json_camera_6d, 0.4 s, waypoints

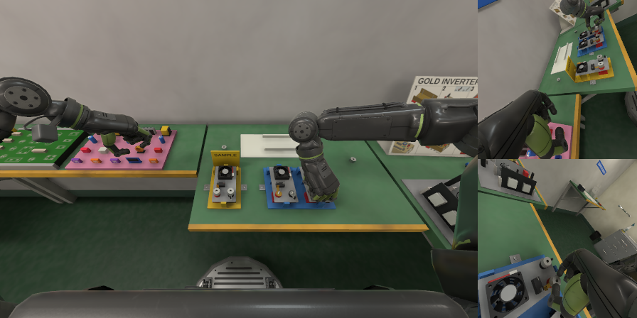R 234 104 494, 0 64 77, 58 63 -52, 7, tips 18 30 106, 18 61 108, 6 43 74, -10 40 66, -21 39 59. L -303 -24 472, 0 64 76, -82 44 -37, 15, tips 17 -26 106, 17 -68 108, 6 -44 74, -10 -40 66, -21 -39 60. Base. Head 0 50. Camera 495, 0 -64 -77
{"right": {"position": [0.234, 0.104, 0.494], "rotation": [0.811, -0.451, 0.372, 0.585, 0.626, -0.516], "gripper": 0.007, "thumb": [0.018, 0.030, 0.106], "index": [0.018, 0.061, 0.108], "middle": [0.006, 0.043, 0.074], "ring": [-0.010, 0.040, 0.066], "little": [-0.021, 0.039, 0.059]}, "left": {"position": [-0.303, -0.024, 0.472], "rotation": [0.572, 0.627, -0.529, -0.820, 0.438, -0.369], "gripper": 0.015, "thumb": [0.017, -0.026, 0.106], "index": [0.017, -0.068, 0.108], "middle": [0.006, -0.044, 0.074], "ring": [-0.010, -0.040, 0.066], "little": [-0.021, -0.039, 0.060]}, "base": [0.000, 0.000, 0.000], "head": [-0.002, 0.872]}

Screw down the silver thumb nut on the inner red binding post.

{"right": {"position": [0.233, 0.103, 0.495], "rotation": [0.946, 0.250, -0.209, -0.325, 0.726, -0.605], "gripper": 0.000, "thumb": [0.018, 0.036, 0.104], "index": [0.019, 0.055, 0.106], "middle": [0.006, 0.044, 0.068], "ring": [-0.010, 0.040, 0.061], "little": [-0.021, 0.039, 0.055]}, "left": {"position": [-0.302, -0.024, 0.471], "rotation": [0.570, 0.629, -0.529, -0.822, 0.436, -0.367], "gripper": 0.015, "thumb": [0.017, -0.026, 0.106], "index": [0.017, -0.068, 0.108], "middle": [0.006, -0.044, 0.074], "ring": [-0.010, -0.040, 0.066], "little": [-0.021, -0.039, 0.059]}, "base": [0.000, 0.000, 0.000], "head": [-0.002, 0.872]}
